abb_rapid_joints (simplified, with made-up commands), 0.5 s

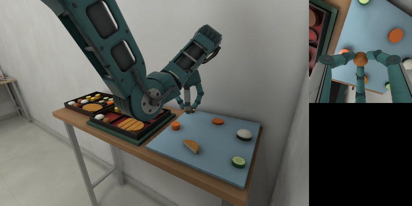R joints 12 16 103 45 -113 100, 469 -6 95, 9 0 -100, -6 -100 0, 29, tips 0 -23 152, 20 11 152, -20 12 152. Torso joints 778. Base. Camera -25 -260 345, 71 60 -38, 61 -78 -9
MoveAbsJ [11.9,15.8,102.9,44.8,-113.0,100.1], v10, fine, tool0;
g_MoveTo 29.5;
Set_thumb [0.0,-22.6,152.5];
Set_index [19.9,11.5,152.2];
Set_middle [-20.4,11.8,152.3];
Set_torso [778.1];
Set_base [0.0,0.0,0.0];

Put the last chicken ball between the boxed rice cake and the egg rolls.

MoveAbsJ [-10.1,11.5,109.7,43.9,-111.0,100.6], v300, fine, tool0;
g_MoveTo 14.5;
Set_thumb [0.0,-18.1,150.3];
Set_index [13.9,8.1,149.5];
Set_middle [-15.1,8.2,150.0];
Set_base [-0.1,0.0,0.0];
